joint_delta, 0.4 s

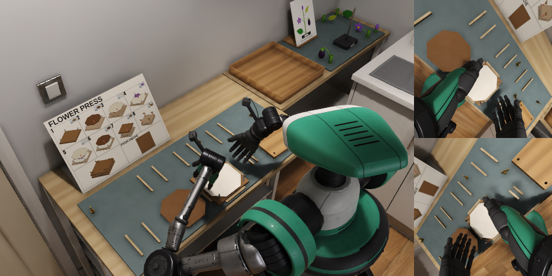R joints 45 37 -38 133 53 -95 149, 426 -19 153, 20 85 -48, 37 -52 -77, 29, tips 55 104 75, 27 144 97, 4 153 102, -18 145 97, -40 123 85. L joints 55 46 -48 132 60 -87 153, 426 24 152, 19 -85 -49, -37 -53 77, 30, tips 56 -104 74, 27 -143 97, 5 -154 102, -17 -145 98, -40 -121 88. Torso joints 254. Base. Camera -199 653 1173, 51 -48 -71, -68 -73 0

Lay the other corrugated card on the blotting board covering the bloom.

R515473477487484488512499t500500500i500499500m500500500r500499500l500500500 L496531504506517519491499t500500500i500500500r500500500l499498497 B500500500
